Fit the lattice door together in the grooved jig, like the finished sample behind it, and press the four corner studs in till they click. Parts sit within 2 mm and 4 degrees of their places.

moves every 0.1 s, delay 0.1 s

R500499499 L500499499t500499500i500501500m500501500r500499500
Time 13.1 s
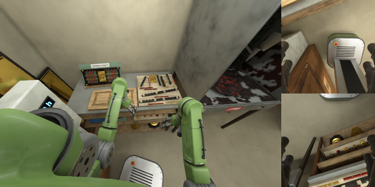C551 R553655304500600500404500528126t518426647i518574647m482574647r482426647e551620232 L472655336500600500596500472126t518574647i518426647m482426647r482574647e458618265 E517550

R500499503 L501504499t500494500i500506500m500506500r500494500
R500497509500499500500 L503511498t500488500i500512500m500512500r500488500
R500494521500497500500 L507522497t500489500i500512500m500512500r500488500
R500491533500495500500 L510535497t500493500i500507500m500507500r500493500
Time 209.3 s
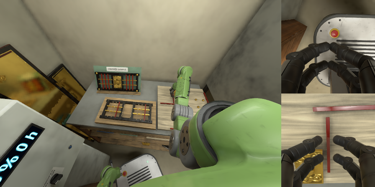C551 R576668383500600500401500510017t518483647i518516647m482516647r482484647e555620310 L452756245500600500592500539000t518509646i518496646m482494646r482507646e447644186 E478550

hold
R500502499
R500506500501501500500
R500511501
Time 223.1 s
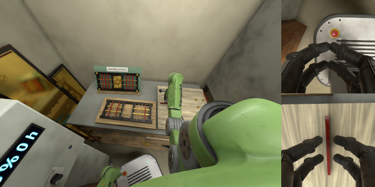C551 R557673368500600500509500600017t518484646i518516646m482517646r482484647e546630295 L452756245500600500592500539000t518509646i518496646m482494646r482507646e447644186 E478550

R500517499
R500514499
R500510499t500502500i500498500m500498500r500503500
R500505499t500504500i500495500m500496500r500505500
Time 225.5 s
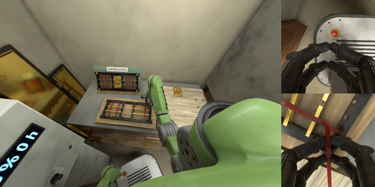C551 R514670360493600500453497588001t518492645i518509646m482509645r482492646e535630288 L452756245500600500592500539000t518509646i518496646m482494646r482507646e447644186 E478550

R452499490501481503500e488500500
R452500490502481503500e487500500
R451499490502481504500
R451499490502481504500
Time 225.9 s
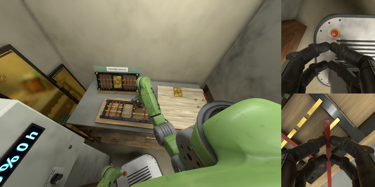C551 R496670356490600500433493574001t518492645i518509646m482509645r482492646e531630288 L452756245500600500592500539000t518509646i518496646m482494646r482507646e447644186 E478550

R451499490503481503500
R452500490503481503500
R452500490503481503500
R452499490503481504500
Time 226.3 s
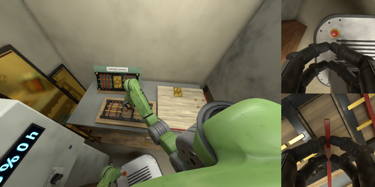C551 R475670352487599500416489553001t518492645i518509646m482509645r482492646e524630290 L452756245500600500592500539000t518509646i518496646m482494646r482507646e447644186 E478550

R451499490503481504500
R452500491503481504500
R454502491503482503500
R458504492503483503500
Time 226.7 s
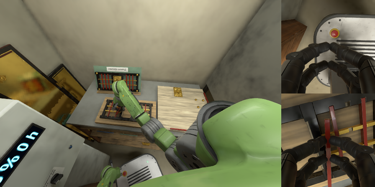C551 R453671348483598499404483524001t518492645i518509646m482509645r482492646e514629293 L452756245500600500592500539000t518509646i518496646m482494646r482507646e447644186 E478550

R468504493503487503500
R479503496502492502500
R491501498501496502500
hold
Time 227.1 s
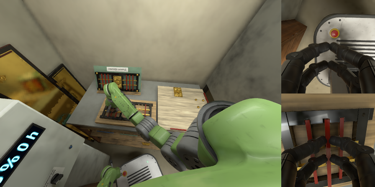C551 R443672346481598499402481511001t518492645i518509646m482509645r482492646e509628294 L452756245500600500592500539000t518509646i518496646m482494646r482507646e448644186 E478550

hold
R501499500
hold
R502501500
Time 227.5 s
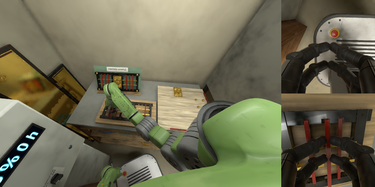C551 R442672346480598499403480510001t518492645i518509646m482509645r482492646e509628294 L452756245500600500592500539000t518509646i518496646m482494646r482507646e448644186 E478550

R503502499
R503504499
R502505500
R501503502
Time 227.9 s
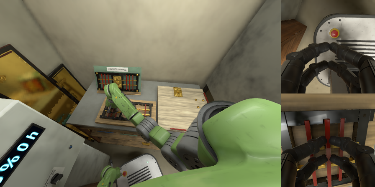C551 R443674346480598499403480510001t518492645i518509646m482509645r482492646e509629293 L452756245500600500592500539000t518509646i518496646m482494646r482507646e448644186 E478550

R501501503501501499500
R501501502502501499500
R502502500502500500500
R504501500502500500500
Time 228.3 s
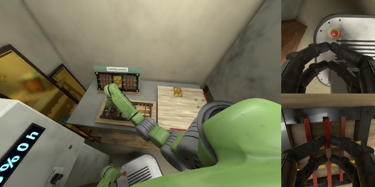C551 R443675347481598501402481511001t518492645i518509646m482509645r482492646e509629294 L452756246500600500592500539000t518509646i518496646m482494646r482507646e448644187 E478550

R505501500
R502501500500500495500
R500502500499500489500
R498503500498500486500
